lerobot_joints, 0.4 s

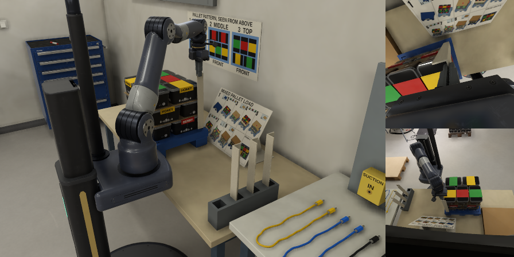R joints -35 39 51 0 89 -149, 506 316 404, 1 0 -100, 8 -100 0, 3. Torso joints 524. Base. Camera -241 -1004 841, 42 79 -44, 88 -48 -2
{"j1.pos": -35.4, "j2.pos": 39.5, "j3.pos": 50.8, "j4.pos": -0.4, "j5.pos": 89.5, "j6.pos": -149.3, "grip.pos": 3, "t1.pos": 524.4, "forward.pos": 0.0, "left.pos": 0.0, "turn_left.pos": 0.0}

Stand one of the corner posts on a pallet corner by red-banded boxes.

{"j1.pos": -35.8, "j2.pos": 39.3, "j3.pos": 52.7, "j4.pos": -0.4, "j5.pos": 87.7, "j6.pos": -148.8, "grip.pos": 0, "t1.pos": 524.5, "forward.pos": 0.1, "left.pos": -0.2, "turn_left.pos": 0.0}
